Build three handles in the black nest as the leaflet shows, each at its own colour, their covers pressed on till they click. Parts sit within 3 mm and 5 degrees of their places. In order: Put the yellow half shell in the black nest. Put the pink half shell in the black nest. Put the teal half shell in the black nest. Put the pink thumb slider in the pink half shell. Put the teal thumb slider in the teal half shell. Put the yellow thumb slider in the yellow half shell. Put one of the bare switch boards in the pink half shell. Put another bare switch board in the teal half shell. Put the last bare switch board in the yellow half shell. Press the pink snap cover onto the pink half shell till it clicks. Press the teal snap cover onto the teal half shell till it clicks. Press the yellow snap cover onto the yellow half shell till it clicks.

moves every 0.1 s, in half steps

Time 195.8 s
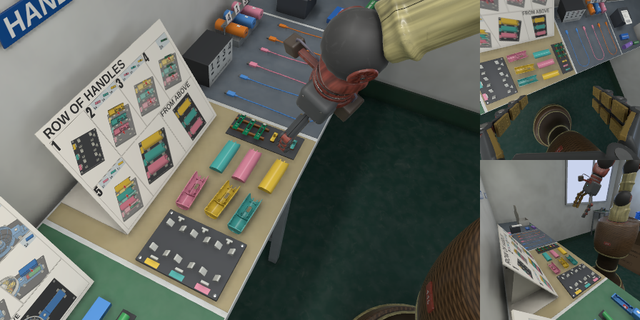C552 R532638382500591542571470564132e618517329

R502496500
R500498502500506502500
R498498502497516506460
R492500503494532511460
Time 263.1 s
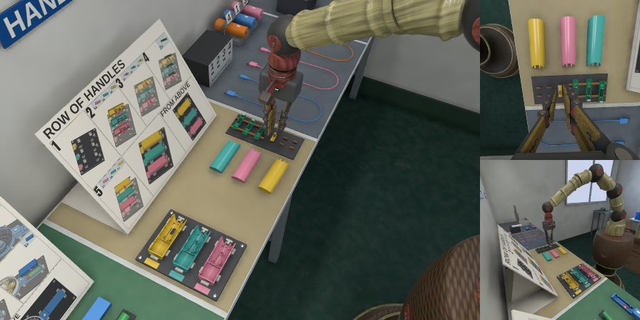C552 R524703438500600500411500545015e590578375

R501524496
R501528496
R500520498
R502510498
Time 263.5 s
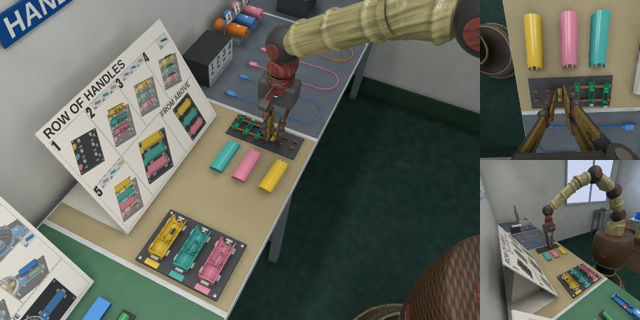C552 R524708437500600499411500545015e588581376

hold
R502496498502502500500
R500496498502502500492
R500496498500500500500
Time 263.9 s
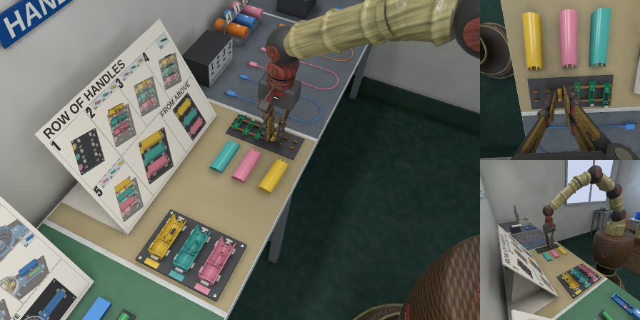C552 R524708437500600500411500546015e588581376

hold
hold
hold
hold
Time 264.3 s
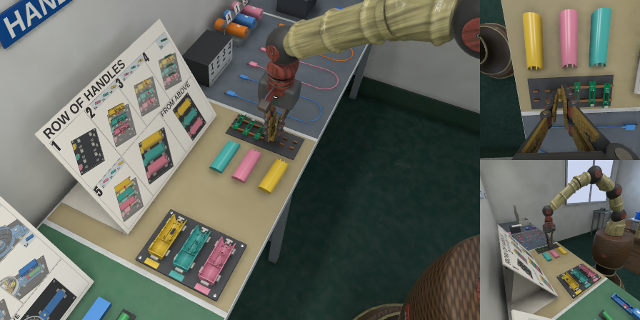C552 R524708437500600500411500546008e588581376

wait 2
R501484496
R495472489502500500500
R478462473509500509500
R460464452514500516500
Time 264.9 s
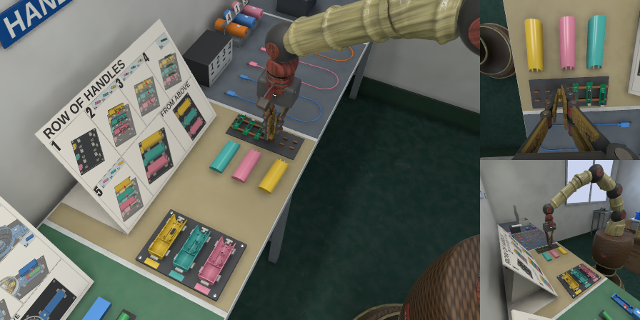C552 R523705436499600501411499546008e589578373

R443466431519500525500
R432474420520500529500
R427480413519500535500
R425484413517498537500
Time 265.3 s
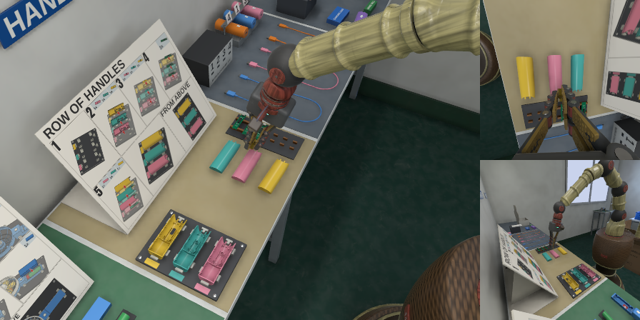C552 R509699420479596516414474544008e593570359

R425488413513498534500
R425490413508498529500
R426494411500498518500
R428496411493498505500
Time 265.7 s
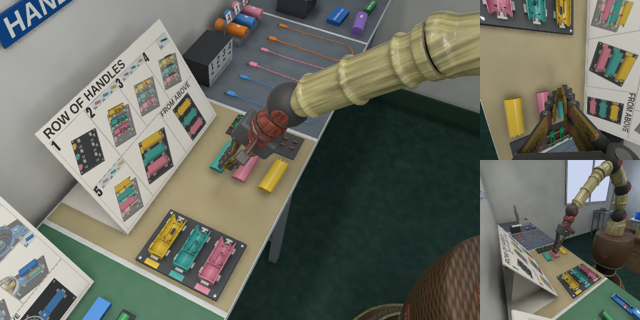C552 R496698405461589522420455540008e593568350

R425498413489498494500
R428500411484498486500
R430504411481498477500
R431504414482498469500
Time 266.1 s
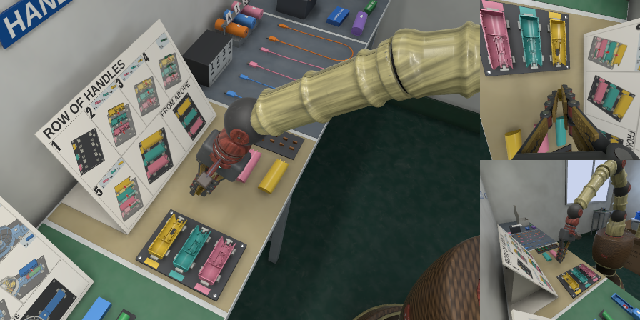C552 R479699384469594512416467544008e581573346

R435508418483498465500
R440510425485500466500
R454514439488500468500
R466514455491500475500
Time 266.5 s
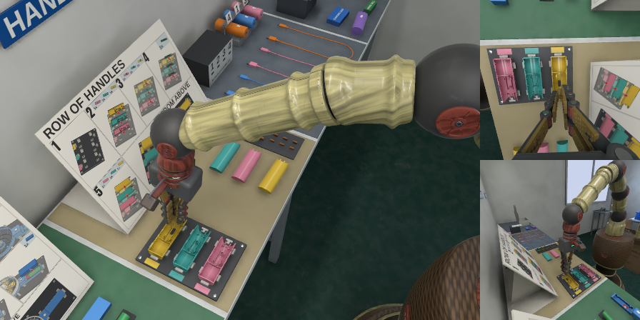C552 R467701370491600503411490545008e563585343

R483514475494500485500
R495512489
R502506498
hold
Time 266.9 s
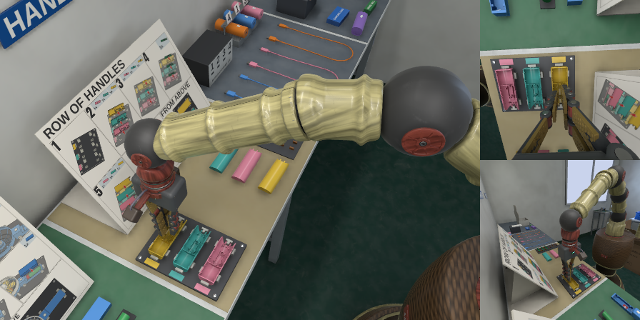C552 R464704365500600500411500545008e558591343

hold
hold
hold
hold
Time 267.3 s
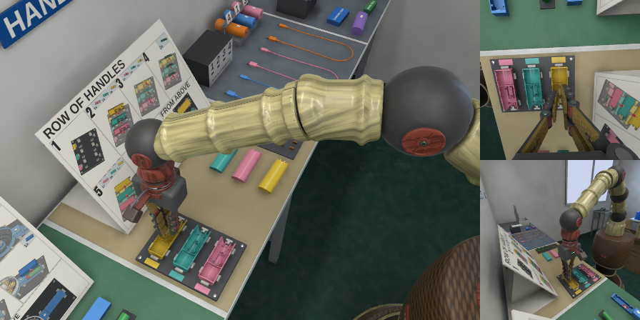C552 R464705365500600500411500545008e558591343

R504496503
R503496505
hold
hold
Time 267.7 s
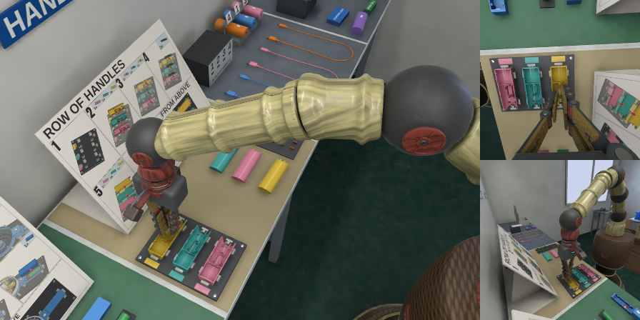C552 R464705366500600500411500545008e558591343

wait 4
R504504503
R504510503500500500504
hold
R502500500
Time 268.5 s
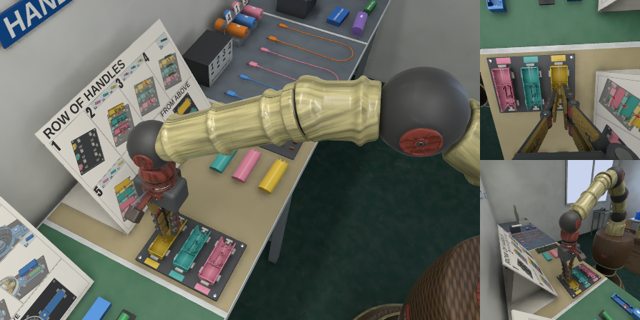C552 R464707366500600500411500545008e557592343

hold
hold
hold
hold
hold
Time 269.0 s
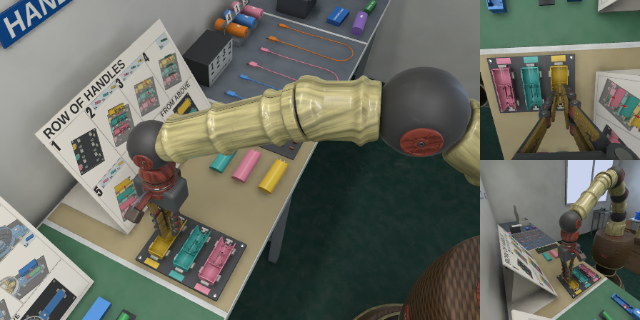C552 R464706366500600500411500545012e557592343

hold
R504484501
R505472505500500502497
R515462520502500512500
R529464540507500521500
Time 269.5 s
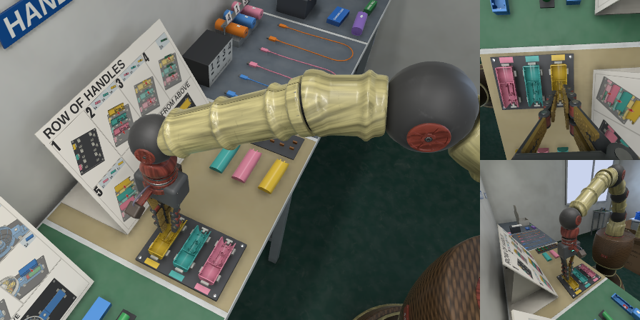C552 R464703366499600500411499545012e560588343

R545466565510500530500
R555472582513500534500
R562480593515500536500
R563484596517500535503
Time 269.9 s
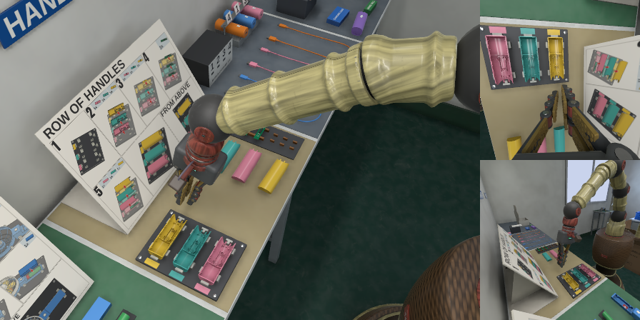C552 R473698380477597508414476544007e578575346

R563490596518500529500
R563492596519502523500
R564494594515502510500
R566496594508502497500
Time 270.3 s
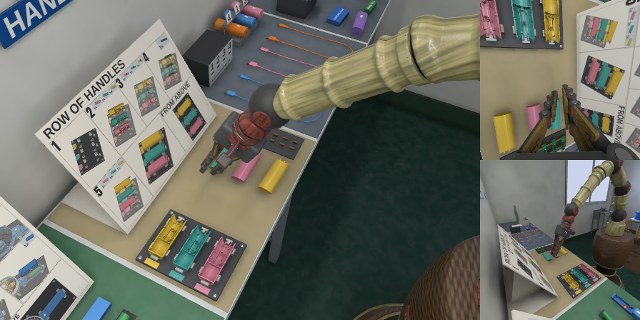C552 R488696402459589520421454540010e590569350

R568500594502502486500
R567502596497502477500
R568504594490502470500
R568504592485502466500
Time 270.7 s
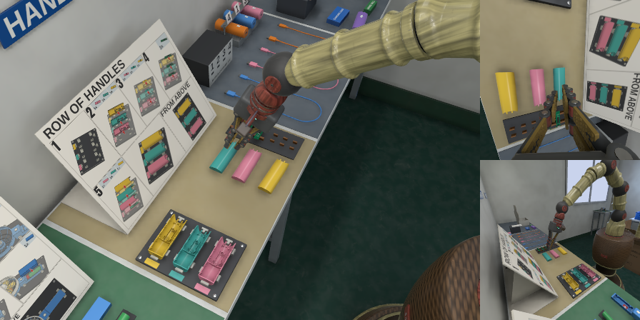C552 R501696422471594518416466542010e592571359

R567508588481502465500
R562510579480500467500
R550514563480500471500
R538516546483500475500
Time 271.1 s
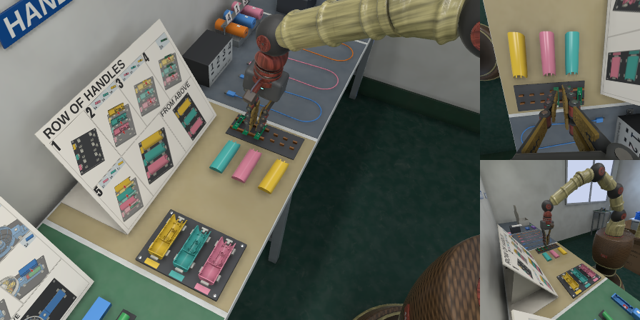C552 R513699439493600504411492545010e587579373

R523514525490500484500
R511512510
hold
hold
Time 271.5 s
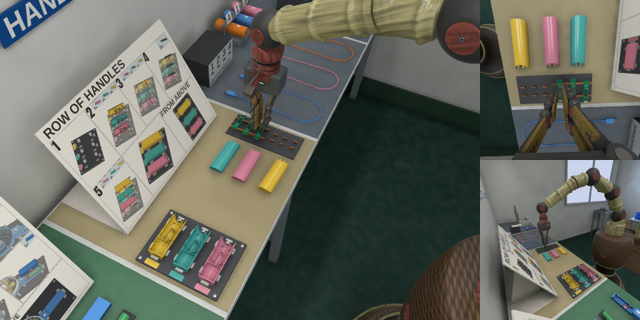C552 R516703443500600499411500545010e584584378

R500496498
hold
R500498498
hold
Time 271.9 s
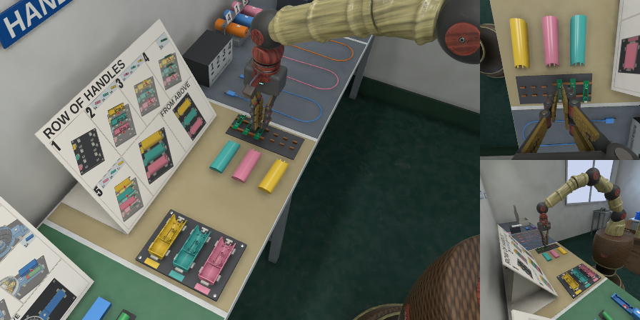C552 R516703443500600500411500545010e584584378

R501496496
R501496494
R501496494
hold
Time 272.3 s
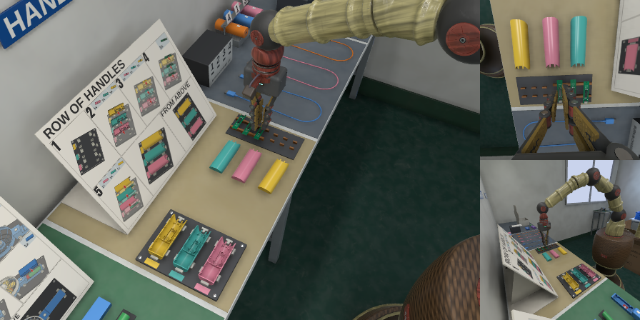C552 R516703442499600500411500545010e584584378

hold
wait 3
R500510498502502500500
R502522498
R502528498
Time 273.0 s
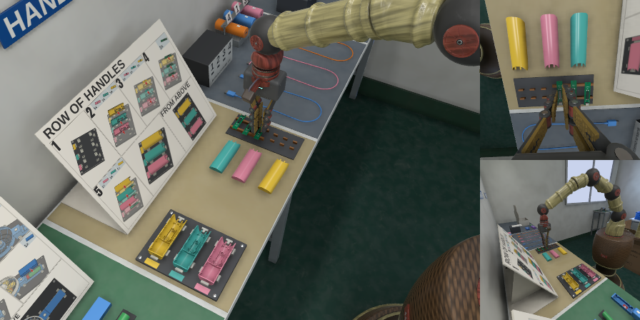C552 R516705442500600500411499546010e584585378

R502520498
R502510498500500500500
hold
hold
R500496498500500500497
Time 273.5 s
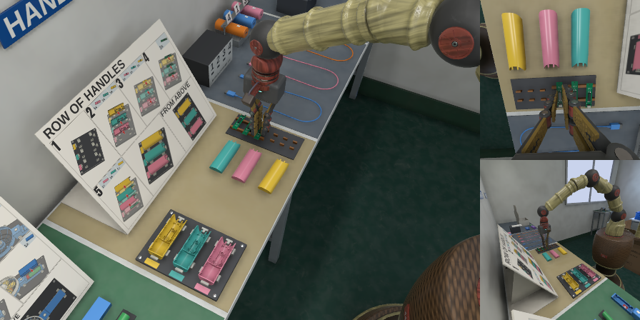C552 R516708442500600500411500546010e583586379

hold
hold
hold
hold
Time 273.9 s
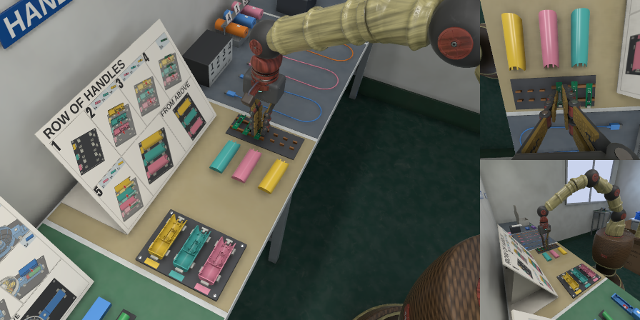C552 R515708442500600500411500546010e583586379

hold
hold
hold
R501484494
R500472488502500502500
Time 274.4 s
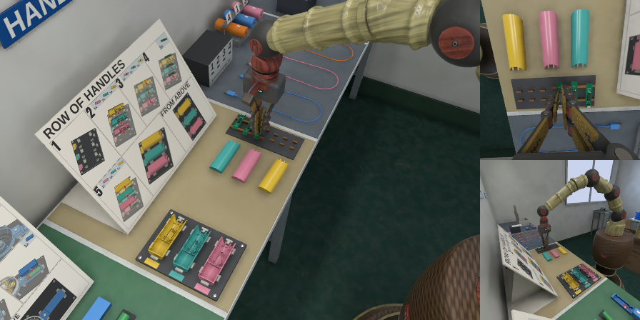C552 R515708442500600500411500546006e583586379

R493462467507500509500
R486462442514500516500
R478466414519500525500
R474472399522500529500
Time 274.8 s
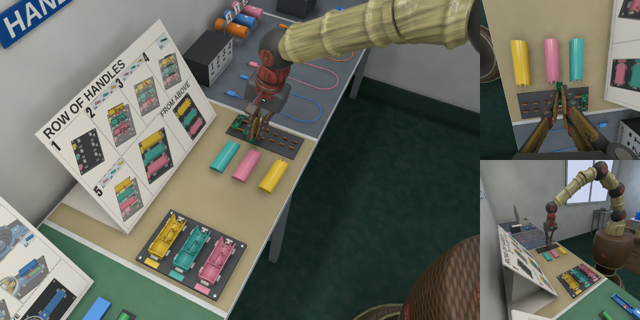C552 R512701432489599508412486545006e589576368

R470480393520500533500e535446422
R468484393517498535500e534458430
R468488393512498532500e527470439
R471494391507498525500e520484446
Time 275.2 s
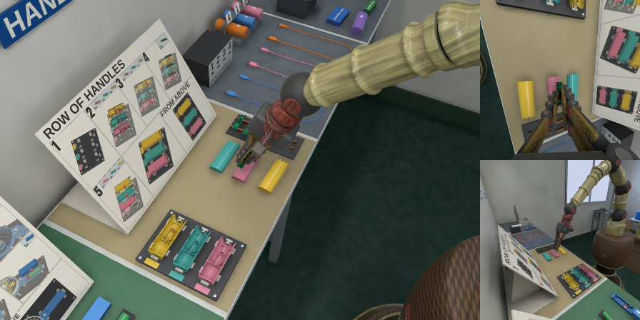C552 R505698407465591521419459541006e597566352

R471494391498498516500e506488454
R473496389493498507500e495494463
R471498391488498496500
R473502389484498486500
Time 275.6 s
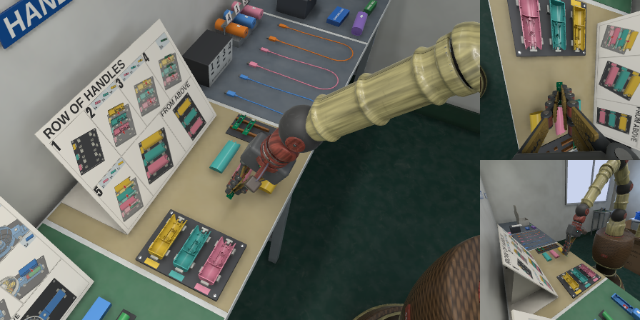C552 R500698385462591517419459542006e598564343

R473504389481498475500
R475504391480498469500
R476508398481500465500
R479510406483500463500
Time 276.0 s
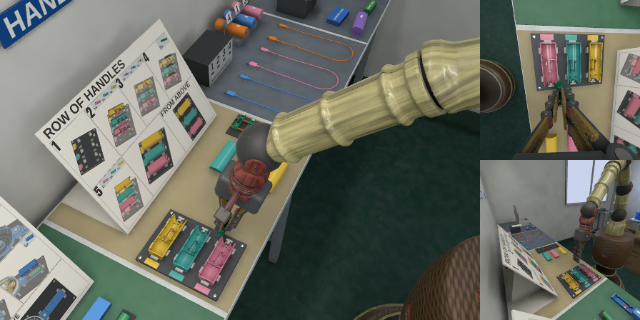C552 R495700365480598507413479545006e588566338

R484514423487500466500
R488514444490500472500
R494516469494500483500
R500512488
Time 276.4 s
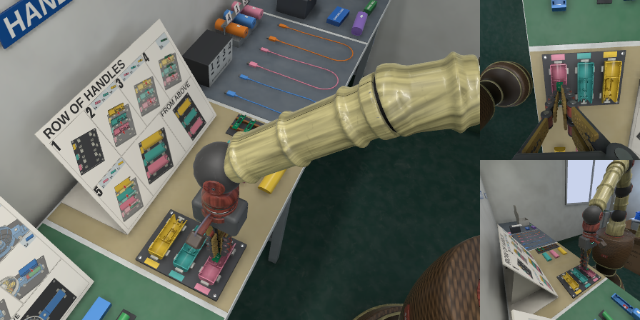C552 R492704352500600501411499546006e577572335

R502506498
hold
hold
hold
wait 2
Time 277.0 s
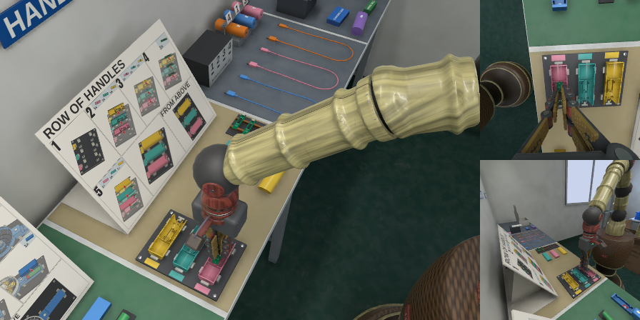C552 R492704352500600500411500546006e576573336

R503496505
R503496506
R503498505
hold
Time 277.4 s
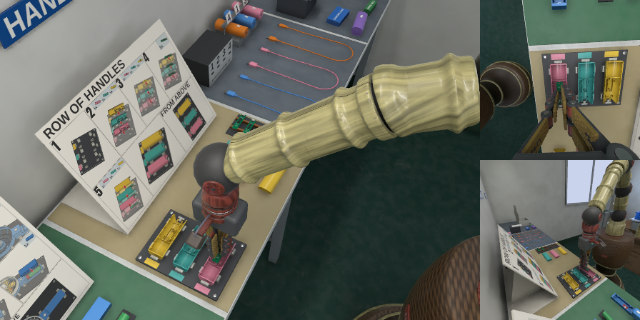C552 R492704353500600500411499546006e576573336

hold
hold
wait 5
R502504500
R504510501498498500504
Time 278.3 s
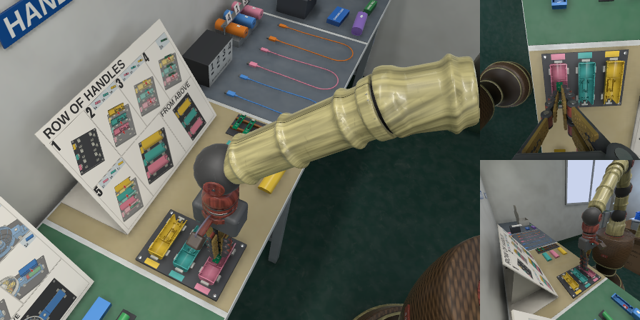C552 R492705353500600500411500546006e576573336

hold
R502500502
hold
hold
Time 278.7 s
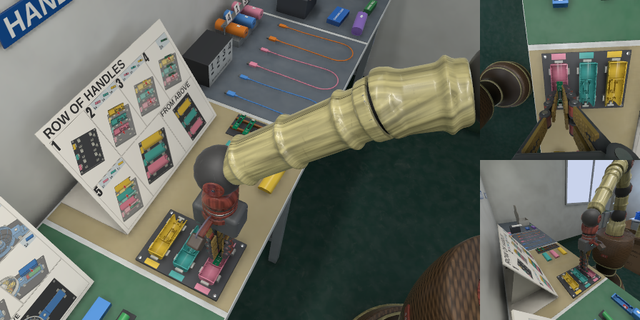C552 R492706353500600500411500545010e575574336

hold
hold
R502484502
R503470506502500502500
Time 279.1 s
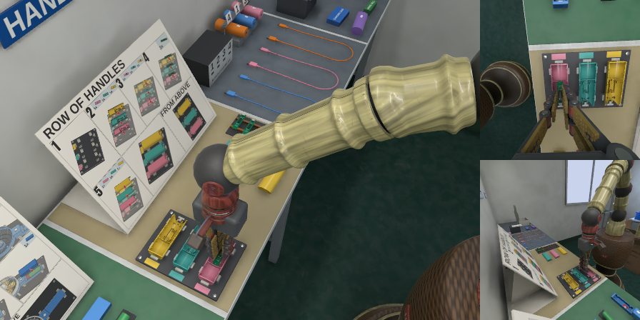C552 R492706353500600499411500545010e576573336

R506462527503500510500
R511464550505500521500
R515468581508500529500
R518474601513500534500
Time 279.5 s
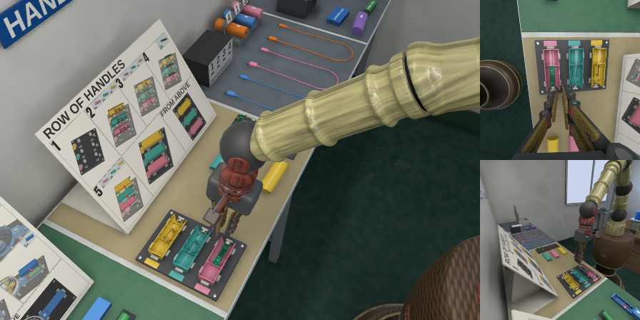C552 R494698365484599504412484545010e585568338

R519480614517500537500
R518484616519502535500
R518488616518502529500
R520492616517502521500
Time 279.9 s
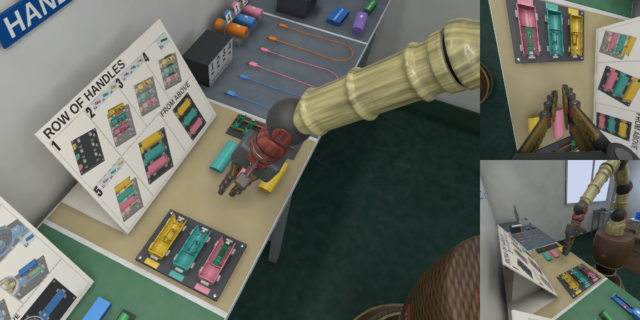C552 R497696388463591516419460542010e596564343

R522496616515502510500
R522496616510502499500
R522498616504502488500
R522500616499502480500
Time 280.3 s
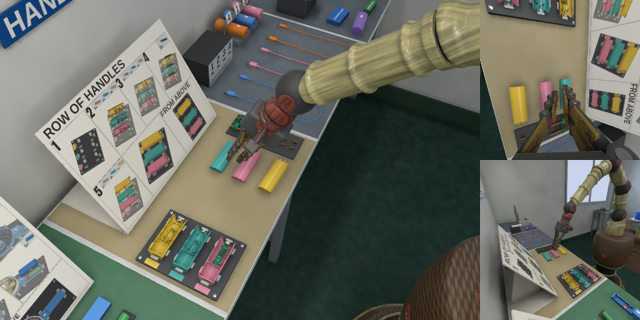C552 R502696412465591520418459541010e596566352

R524504616492502473500
R524506614486502468500
R523510608483502465500
R523512598480502467500
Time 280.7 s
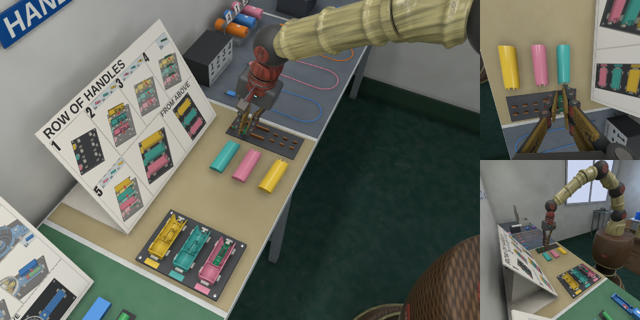C552 R506698435486599510412483545010e587575368

R519512579482502471500
R514514558485500478500
R508514531492500487500
R505512511497500495500
